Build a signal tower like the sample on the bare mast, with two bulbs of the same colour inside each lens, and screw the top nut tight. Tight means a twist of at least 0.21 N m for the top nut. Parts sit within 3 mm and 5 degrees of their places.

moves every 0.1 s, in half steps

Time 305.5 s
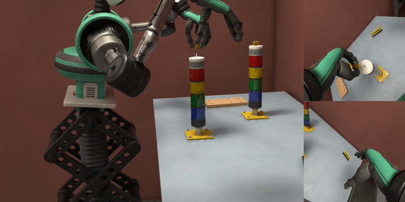C516 R546540552499600501599501513096t515488623i521606624m504606625r487607622l472604602e480557517 L540555637500600500404500527020t515474624i524439626m506439625r490458556l478459551e511541722

hold
Le497486507
Le491458518
Le484434523
Le478424524
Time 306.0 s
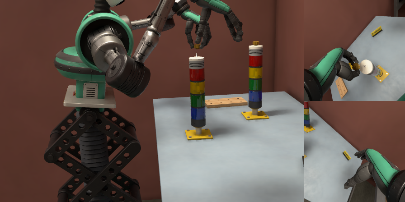C516 R546540552499600501599501513096t515488623i521606624m504606625r487607622l472604602e480557517 L541555637500600500404500527020t515474624i524439626m506439625r490458556l478459551e509534725

Le475424521
Lm500504499r500499500e475430518
Le472432513
Le468428508
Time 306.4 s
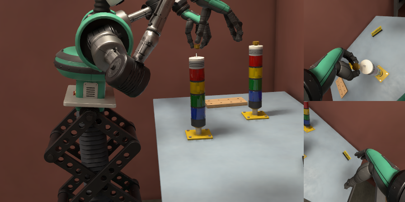C516 R546539552499600501599501513096t515488623i521606624m504606625r487607622l472604602e480557517 L541555637500600500404500527020t515474624i524439626m506438625r490458556l478459551e504519729

hold
Le490478500
hold
hold
